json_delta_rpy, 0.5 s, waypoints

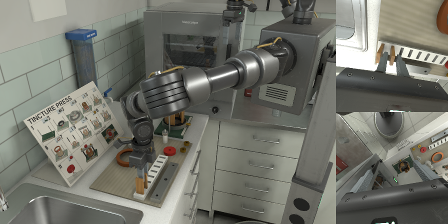R 316 -21 1386, 0 0 -100, 0 100 0, 110. L 362 521 988, 0 0 -100, 28 -96 0, 23. Base. Camera -175 1094 1650, 53 -71 -46, -80 -60 0

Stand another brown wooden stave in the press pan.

{"right": {"position": {"x": 0.4, "y": 0.2, "z": -0.1}}, "left": {"position": {"x": 0.4, "y": -0.2, "z": 5.7}, "grip": 0.00}}
